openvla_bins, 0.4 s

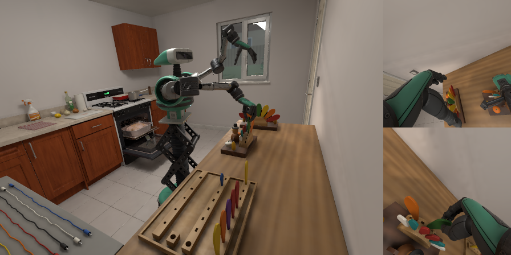R 346 -48 1068, 1 99 14, 87 6 -50, 3, tips 15 35 124, 23 54 126, 6 53 125, -10 43 56, -22 42 51. L 339 -418 1139, 8 94 33, -97 -1 25, 96, tips 15 12 123, 21 -106 124, 4 -106 125, -13 -107 122, -28 -104 102. Base. Camera 1402, -8 -94 -33

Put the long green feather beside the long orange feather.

128 127 127 128 128 128 47 128 120 128 128 136 128 128 137 128 128 127 131 128 127 130 128 128 128 128 128 128 255 128 128 128 128 128 128 128 128 128 128 128 128 128 128 128 128 128 128
